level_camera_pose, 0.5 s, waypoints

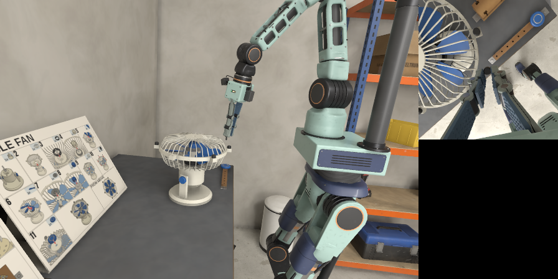R 90 211 930, -14 98 10, 55 -1 84, 13. Base. Camera 449, 2 26 97, 100 -7 0
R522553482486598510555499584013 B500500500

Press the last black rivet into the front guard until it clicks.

R507539462495599516594499535000
